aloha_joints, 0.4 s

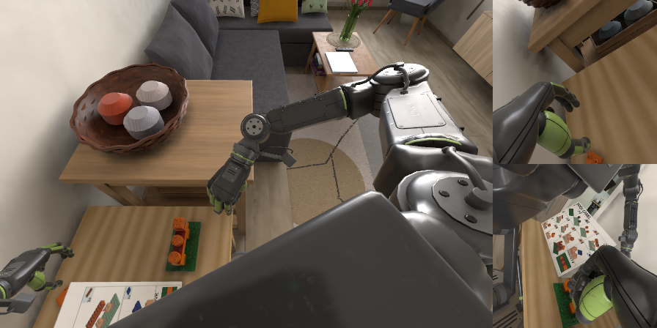R joints 75 50 -103 117 129 -49 -79, 255 -61 927, -21 26 -94, -48 82 33, 0, tips 21 44 80, 17 48 125, 6 43 74, -10 40 67, -22 39 60. L joints 41 91 -86 113 40 -16 39, 341 405 820, -2 1 -100, -96 29 2, 52, tips 15 -13 124, 24 -81 126, 6 -80 125, -10 -40 66, -21 -39 60. Torso joints 470. Base. Head -26 58. Camera 84 -29 1424, 48 -23 -85, -44 -90 0
[0.716, 1.585, -1.504, 1.966, 0.698, -0.278, 0.679, 0.55, 0.015, -0.013, 0.124, 0.024, -0.081, 0.126, 0.006, -0.080, 0.125, -0.010, -0.040, 0.066, -0.021, -0.039, 0.060, 1.312, 0.867, -1.795, 2.050, 2.246, -0.855, -1.383, 0.00, 0.021, 0.044, 0.080, 0.017, 0.048, 0.125, 0.006, 0.043, 0.074, -0.010, 0.040, 0.067, -0.022, 0.039, 0.060, 0.470, 0.000, 0.000, 0.000, -0.452, 1.009]

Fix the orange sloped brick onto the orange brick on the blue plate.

[0.692, 1.593, -1.573, 1.979, 0.160, -0.402, 1.436, 0.55, 0.015, -0.013, 0.124, 0.024, -0.081, 0.125, 0.006, -0.080, 0.125, -0.010, -0.040, 0.066, -0.021, -0.039, 0.060, 1.312, 0.867, -1.795, 2.049, 2.246, -0.855, -1.383, 0.00, 0.021, 0.044, 0.081, 0.017, 0.047, 0.125, 0.006, 0.043, 0.074, -0.010, 0.040, 0.066, -0.022, 0.039, 0.060, 0.470, 0.000, 0.000, -0.001, -0.452, 1.009]
